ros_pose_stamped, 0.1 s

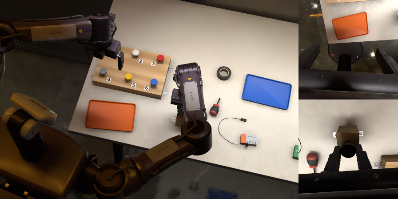R 573 -298 907, 0 0 -100, -20 98 0, 29. L 512 2 1171, 0 0 -100, 0 -100 0, 110. Camera -323 -490 2667, 44 17 -88, 39 -92 2
right_pose: {position: {x: 0.5729, y: -0.2983, z: 0.9073}, orientation: {x: -0.098, y: 0.995, z: 0.001, w: 0.002}}
right_gripper: {position: 0.0288}
left_pose: {position: {x: 0.5124, y: 0.0018, z: 1.1712}, orientation: {x: -1.000, y: 0.000, z: 0.001, w: 0.001}}
left_gripper: {position: 0.1100}

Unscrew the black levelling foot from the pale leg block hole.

right_pose: {position: {x: 0.5729, y: -0.2980, z: 0.9073}, orientation: {x: -0.308, y: 0.951, z: 0.001, w: 0.001}}
right_gripper: {position: 0.0000}
left_pose: {position: {x: 0.5123, y: 0.0021, z: 1.1711}, orientation: {x: -1.000, y: 0.000, z: 0.001, w: 0.001}}
